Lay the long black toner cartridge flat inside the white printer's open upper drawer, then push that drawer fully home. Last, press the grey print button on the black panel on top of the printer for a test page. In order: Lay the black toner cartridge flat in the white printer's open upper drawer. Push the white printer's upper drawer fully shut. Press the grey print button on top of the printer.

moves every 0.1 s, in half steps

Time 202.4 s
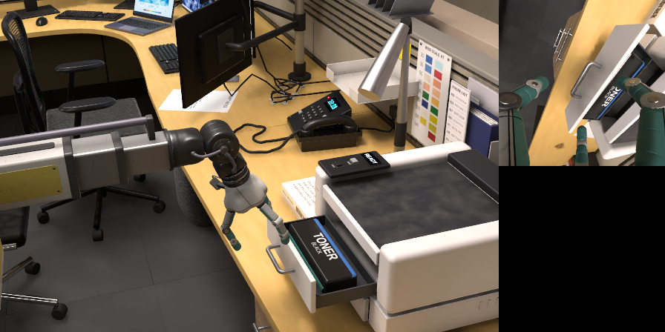C528 R498701551533594509591466525111t500436647i555532647m445532646e454643538

hold
R500504500
R500518500e500518500
R500534500e500534500
R500550500e503544502
R500558500e506548501
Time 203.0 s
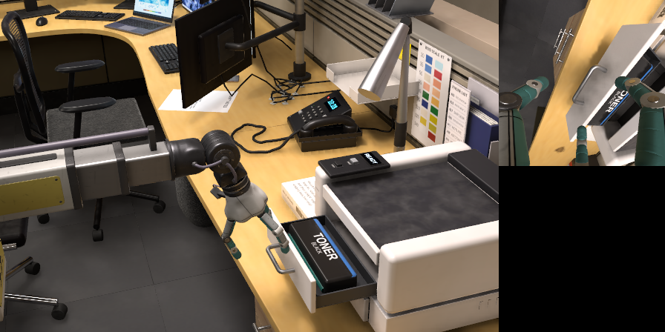C528 R498707551532594509591466525111t500436647i555532647m445532646e454649538

R500560500e506548501
R500556500e502548501
R500544500e494546499
R500526500e494528499
hold
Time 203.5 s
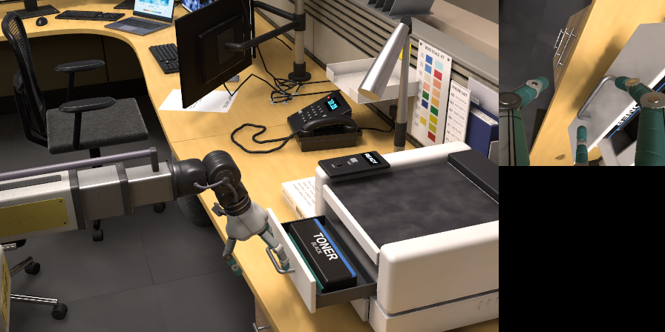C528 R498718551533594509591466525111t500436647i555532647m445532646e454660538

hold
R509498501
R519500504498500499500
R526500506
R532500509
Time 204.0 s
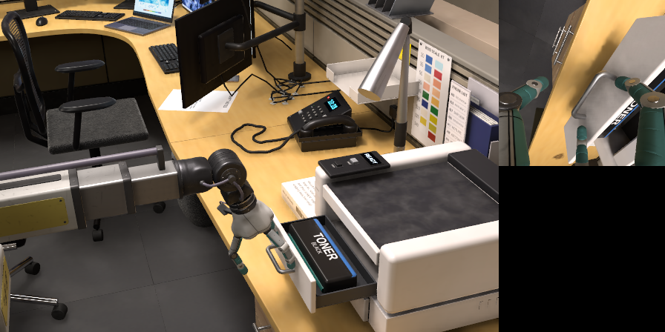C528 R502718552533594509591466525111t500436647i555531647m445532646e457660539

R541500510
R550500513i500502500
R555500516
R560500517
R562500518i500503500
